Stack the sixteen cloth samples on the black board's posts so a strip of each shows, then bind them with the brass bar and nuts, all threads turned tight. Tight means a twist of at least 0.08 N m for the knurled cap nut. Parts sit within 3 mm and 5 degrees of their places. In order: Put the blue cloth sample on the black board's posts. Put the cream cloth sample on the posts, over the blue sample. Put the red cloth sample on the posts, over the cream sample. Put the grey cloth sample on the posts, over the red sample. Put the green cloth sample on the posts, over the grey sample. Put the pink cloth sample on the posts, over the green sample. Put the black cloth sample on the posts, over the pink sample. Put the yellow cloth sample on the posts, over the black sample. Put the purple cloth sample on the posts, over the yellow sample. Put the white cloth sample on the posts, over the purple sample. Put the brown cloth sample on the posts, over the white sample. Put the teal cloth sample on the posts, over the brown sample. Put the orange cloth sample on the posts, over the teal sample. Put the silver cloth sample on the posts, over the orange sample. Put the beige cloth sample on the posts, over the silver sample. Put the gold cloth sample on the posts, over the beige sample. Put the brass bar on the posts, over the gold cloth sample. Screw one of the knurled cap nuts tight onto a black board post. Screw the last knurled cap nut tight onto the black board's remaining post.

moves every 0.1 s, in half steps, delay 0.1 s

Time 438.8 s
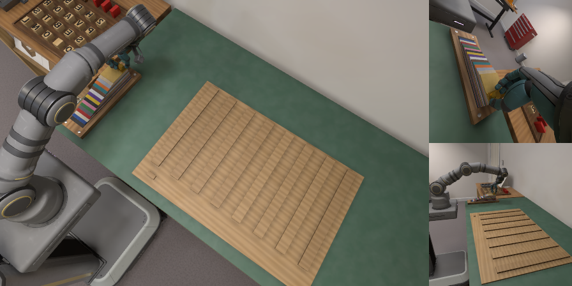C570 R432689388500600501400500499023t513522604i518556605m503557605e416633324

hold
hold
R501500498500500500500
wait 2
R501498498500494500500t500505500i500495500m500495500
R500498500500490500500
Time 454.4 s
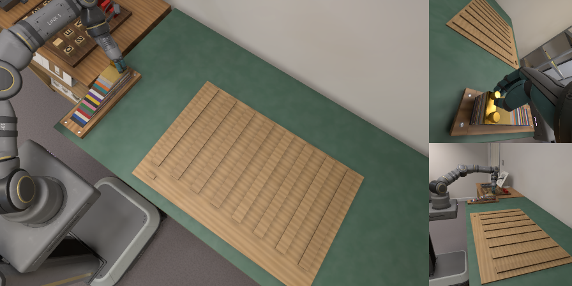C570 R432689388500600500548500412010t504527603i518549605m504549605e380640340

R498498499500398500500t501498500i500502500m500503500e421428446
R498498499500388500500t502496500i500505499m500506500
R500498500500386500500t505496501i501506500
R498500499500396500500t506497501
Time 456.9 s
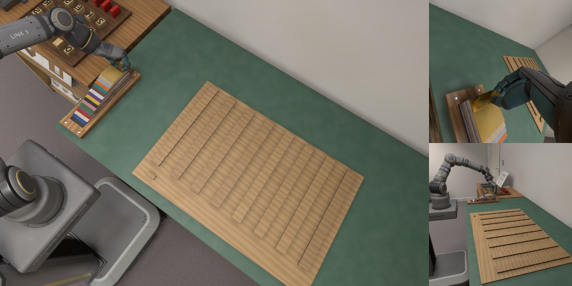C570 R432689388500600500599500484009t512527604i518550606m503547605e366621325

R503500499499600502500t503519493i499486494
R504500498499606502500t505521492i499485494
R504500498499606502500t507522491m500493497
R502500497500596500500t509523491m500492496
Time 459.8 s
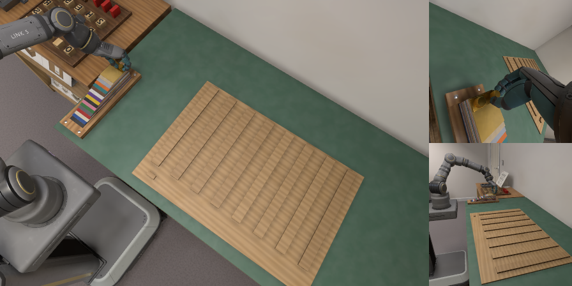C570 R432689388500600500600500492013t513526604i518552605m504550606e366620323

Rt500501500i500499500m500498500
Rt501511497i500494498m500497498
Rt502520493i499489496m500495497
Rt503525490i499485494m500493496
R502498501502510501500t503523490
R503498499502544501500t503523490i500484493m500492496
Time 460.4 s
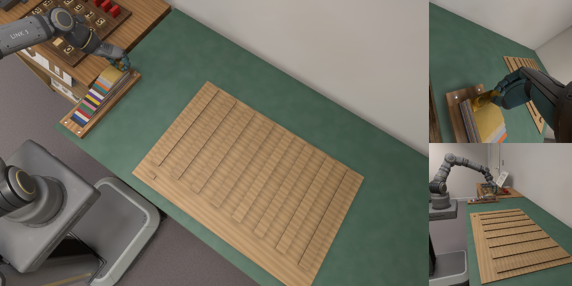C570 R431690388500600500600500492009t512529604i517551605m503547605e366620323

R504498500500578500500
R506498499500600500500m501493497
R506498499500606500500
R506498499500608500500
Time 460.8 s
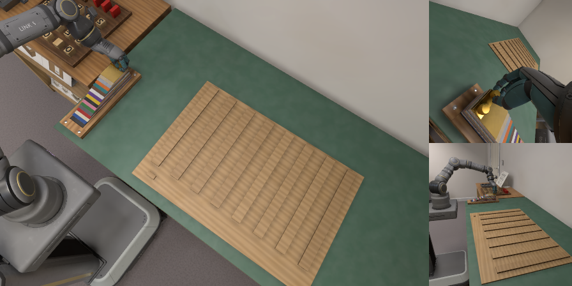C570 R432690388500600500586500449006t509530604i520549605m503546604e368627331

R504498498499596502500t509522491
R503498495499564502500
R503498495t513522491i496488495m500491496
R500498496500510500500
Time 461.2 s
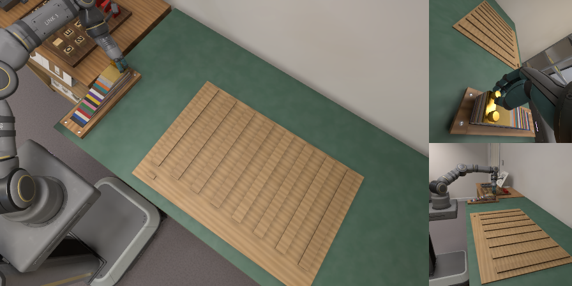C570 R432690388500600500551500414005t505530603i520546604m504548605e379639340

Rt516522490i497489495
hold
R504498498t516523490m501495497
R504498498500504500500t508512497i499493498m501498499
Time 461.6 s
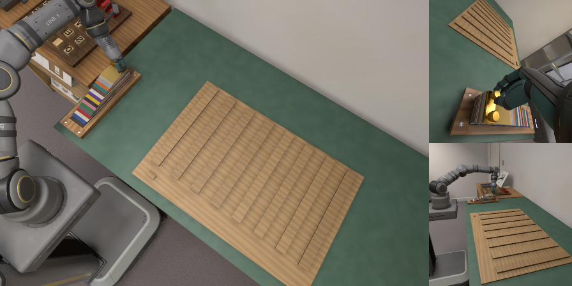C570 R432690388500600500549500413005t506530603i518549605m503545604e379640340

R504498498500510500500t499500500i499499500m500501500
R503498499502492501500t499499500i499500500
R503498499502452501500t500498500i499501500m499502500
R502498501502414501500t501499500i500502500m500503500e424440460
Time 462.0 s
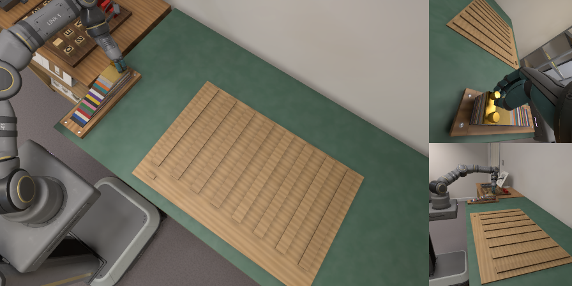C570 R432690388500600500555500416009t504527603i518550605m503547605e378638339

R500498500500392500500t501498500i500503500m500503500
R500498500498388499500t504495500i500508500m500509500
R498498499498386499500t506495501i500507500
R498500499500406500500t506497501i500504500m501506501
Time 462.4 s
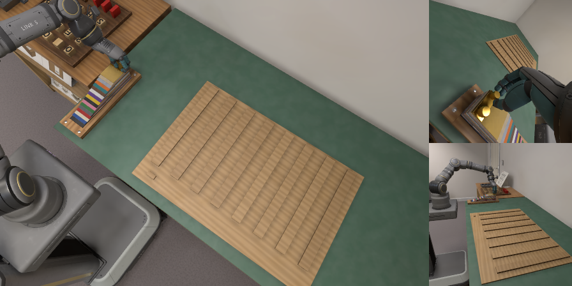C570 R432689388500600500591500459018t507524604i518555605m503553605e368629332

R498500499501442498500i500500501
Rt502500500i500499500
R500500500t502500500
hold
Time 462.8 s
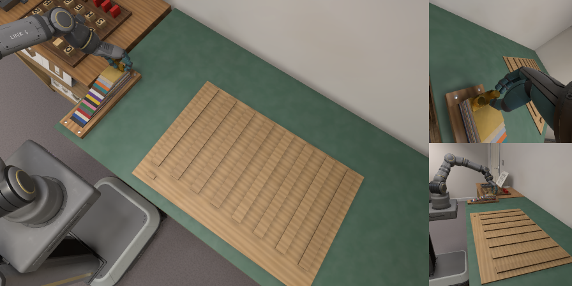C570 R432689388500600500600500492023t512522604i518556605m504557605e365620323

hold
Rt500505500i500495500m500494500
R502500501i500496500
Ri500495500m500494500
Rt500504500i500495500m500494500
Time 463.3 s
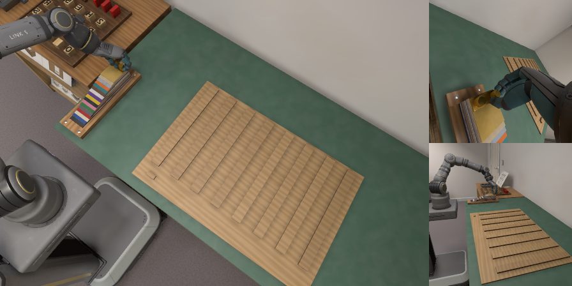C570 R432690388500600500600500492014t513526604i518553605m504551606e365620323

R503498499t500504500i500499500m500494500
Rt500503499i500497499m500498499
Rt501512496i499491497m500497498
Rt502517493i499488495m500495496
R503500499499520502500t502516494i499489496m500495497
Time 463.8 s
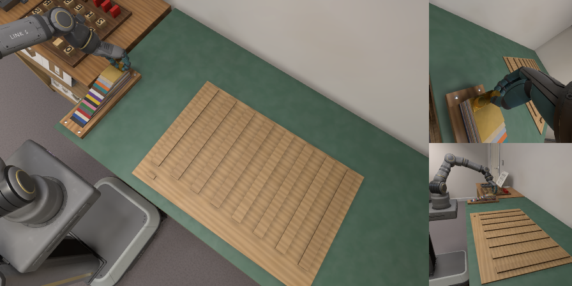C570 R432689388500600500600500492010t512528604i518551605m503549606e365620323

R503498499499554502500t502517494i499488496m500494497
R504498500500586500500
R506498499500602500500t504519493i499487495
R504498498500606500500t505517494i500489496m501495498
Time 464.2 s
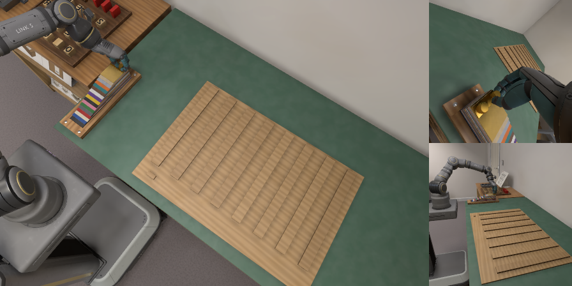C570 R432689388500600500591500459009t509528604i517550605m503548605e366626329

R505498496500608500500t507519493i500489496m501493498
R503500495500588500500t509522492i499488496m501492497
R503500495499554502500t511523491i498488495m501491496
Rt513523490
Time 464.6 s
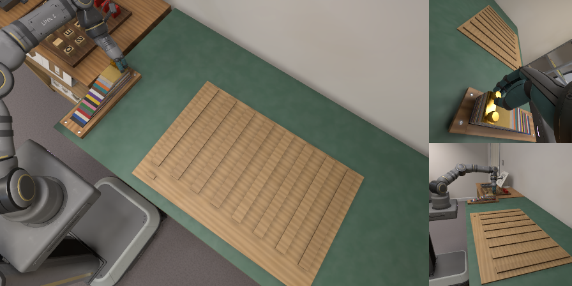C570 R432690388501600500551500414006t504529603i518546604m504549606e379640340

Rt515523490m500490495
R499498497t516523490
hold
R499498497500504500500t509512497i499495498m501495498
R499498497500510500500t499500500i500499500m501500500
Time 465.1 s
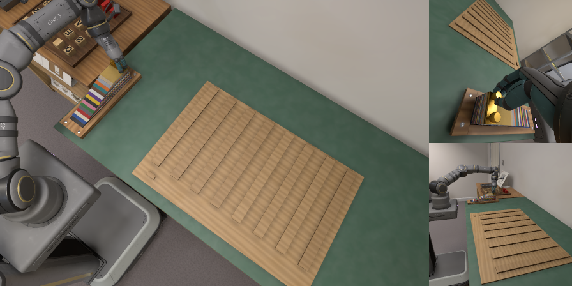C570 R432690388500600500549500413006t504529603i518546604m503549605e380641341

R499498497502490501500t500499500i500501500m501501500
R499498497502452501500t501498500i500502500m500502500
R498498499502412501500t502498500i500502500m500502500
R498498499500392500500t501498500i500502500m500503500
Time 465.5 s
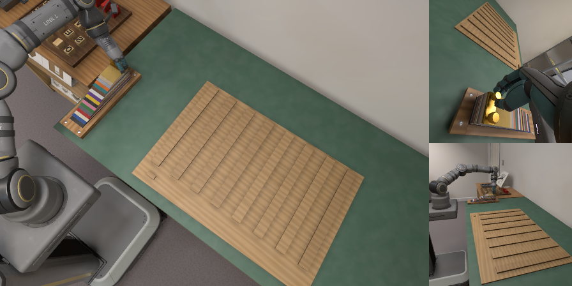C570 R432690388500600500566501425012t503526603i519549605m504551606e374636338

R498498499500386500500t504495501i500507500m500506500
R498498499501386498500t506496501i499508500
R498500499501406498500t507497501
R498500499501442498500
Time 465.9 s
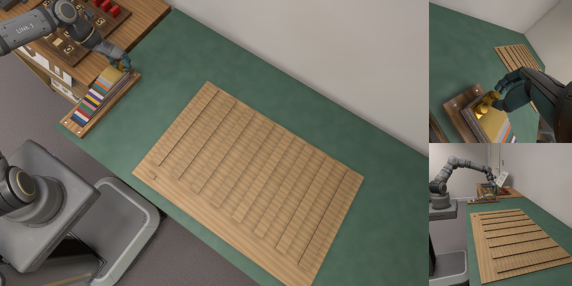C570 R432689388499600500597501475021t508522604i518555605m504556606e367625329

Rt503500500i500500501
R502500501500494500500t502500500
hold
hold
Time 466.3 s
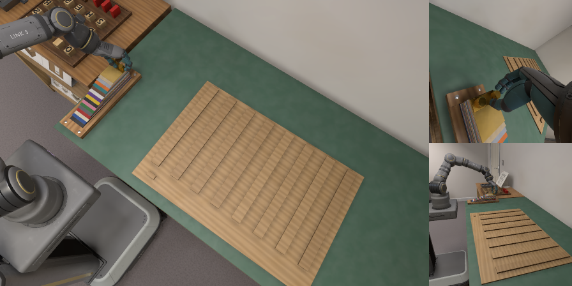C570 R432690388500600500600500492023t512522604i518556606m504557606e366620323

Rt501505500i500493499m500494499
R501498498
Ri500494500m500495500
Rt500504500i500499500m500496500
Rt500499500i500501500m500496500
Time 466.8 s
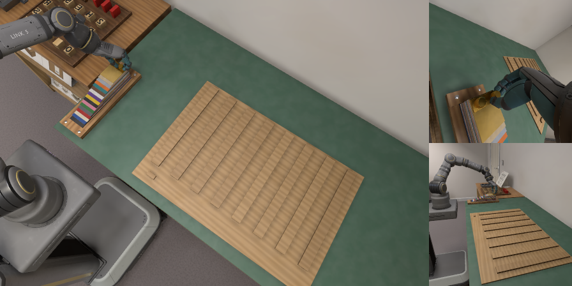C570 R432689388500600500600500492013t513526605i518551606m504551605e366620323

Rm500495500
Rt500505498i499494498m500499499
Rt501515496i499489497m500497498
Rt502518494i499487496m500496497
Rt502516495m500495498
R504500498500520500500m500495498
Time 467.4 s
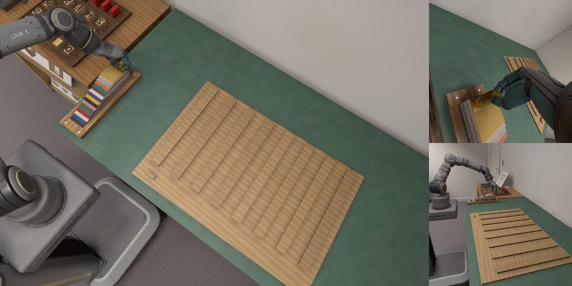C570 R431689388500600500600500492010t513528604i518550605m503549605e366620323

R504500498500554500500
R506498499500586500500
R504500498500602500500
R504500498500606500500t504518493i499487495m501495498
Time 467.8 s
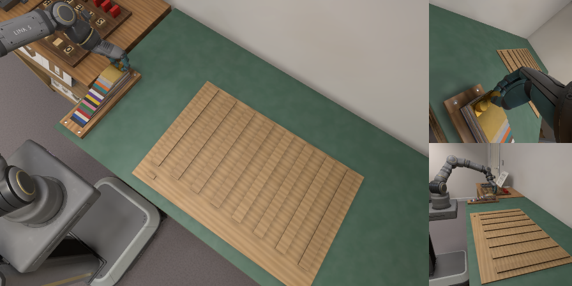C570 R432689388500600501594500466009t512528604i518549605m503549605e366625329

R504500498499608502500t506521492i499487495m501494497
R503500495499588502500t508523491i499486494m501493497
R501500494499554502500t511522491m500492496
Rt513523491i498489495
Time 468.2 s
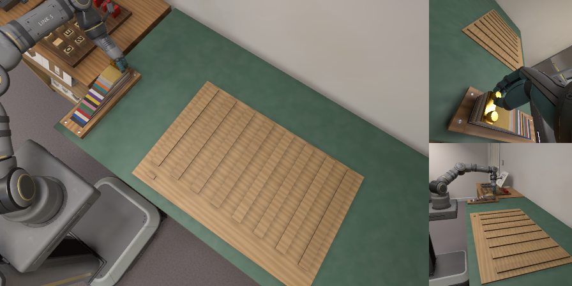C570 R432690388500600500553500415007t505529603i519545604m504549605e379640340

R500498496t515523491
hold
Rt517523490
Rt509512497i500495498m501496499
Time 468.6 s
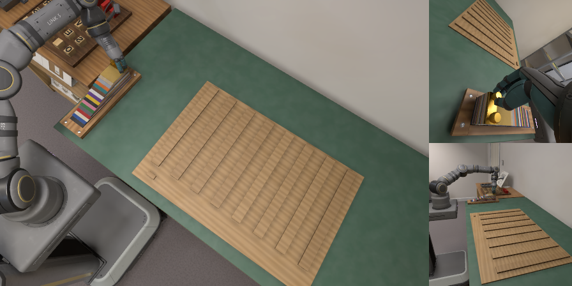C570 R432690388500600500549500413007t504528603i518545604m503549605e380641341

Rt500501500i501500500m501500500
Rt500499500i500501500m500501500
Rt500499500i500502500m499502500
Rt501498500i500502500m499502500
Rt501498500i500502500m500503500
Rt504493500i500510500m500507500
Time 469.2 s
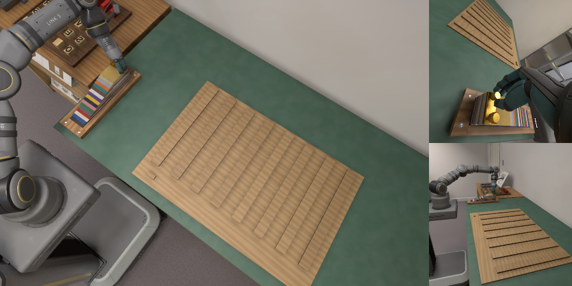C570 R432689388500600500549500413012t504525603i519548605m503551605e380640340

Rt506494501i499512500
Rt506496501i499508500m500505500
Rt505499500
R503488495t503500500m501501500
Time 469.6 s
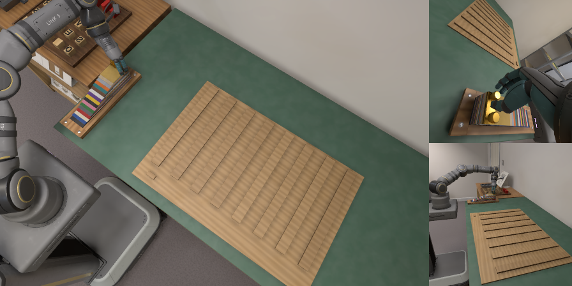C570 R432689388500600500549500413026t509520604i518559605m503558605e380640340

R506466490t502500500
R515444472
R529430445
R541432419e477438462
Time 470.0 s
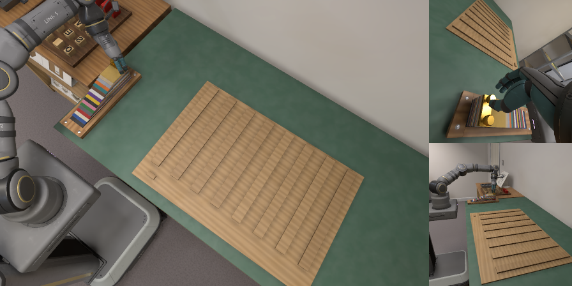C570 R433683385500600500549500413027t512520604i518559605m504558605e379635338

R549442403
R553456396
R556466391
R557472389
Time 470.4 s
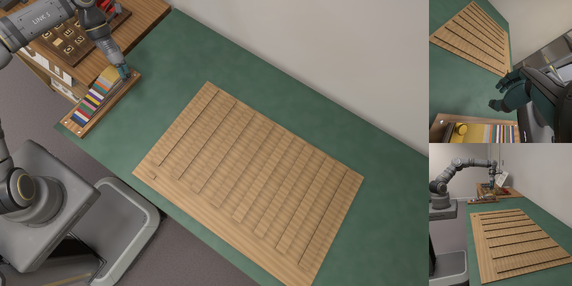C570 R442674369500600501549501413027t512520604i518559605m504558605e375624329

R558478388
R557482389
R557486389
R551488400
